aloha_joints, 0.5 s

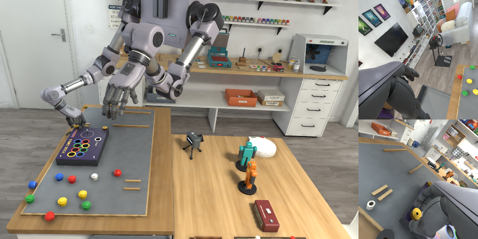R joints 20 15 56 37 -107 -143, 371 -358 952, 0 1 -100, -71 70 0, 29, tips 15 25 124, 22 69 125, 5 69 125, -11 40 66, -27 38 59. L joints 40 -3 105 -3 -108 -1, 589 255 1362, 0 0 -100, -100 0 0, 96, tips 15 12 123, 26 -105 124, 5 -106 125, -16 -106 122, -40 -102 103. Torso joints 747. Base. Camera 1079 794 1723, -73 -48 -48, -58 81 7
[0.691, -0.051, 1.834, -0.054, -1.879, -0.014, 1.00, 0.015, 0.012, 0.123, 0.026, -0.105, 0.124, 0.005, -0.106, 0.125, -0.016, -0.106, 0.122, -0.040, -0.102, 0.103, 0.342, 0.267, 0.986, 0.644, -1.874, -2.497, 0.31, 0.015, 0.025, 0.124, 0.022, 0.069, 0.125, 0.005, 0.069, 0.125, -0.011, 0.040, 0.066, -0.027, 0.038, 0.059, 0.747, 0.000, 0.000, 0.000]

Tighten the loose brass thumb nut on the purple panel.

[0.691, -0.051, 1.834, -0.053, -1.879, -0.014, 1.00, 0.015, 0.012, 0.123, 0.026, -0.105, 0.124, 0.005, -0.106, 0.125, -0.016, -0.106, 0.122, -0.040, -0.102, 0.103, 0.342, 0.271, 0.988, 0.651, -1.875, -2.487, 0.20, 0.015, 0.029, 0.124, 0.022, 0.064, 0.125, 0.005, 0.064, 0.125, -0.011, 0.040, 0.066, -0.027, 0.038, 0.059, 0.747, 0.000, 0.000, 0.000]
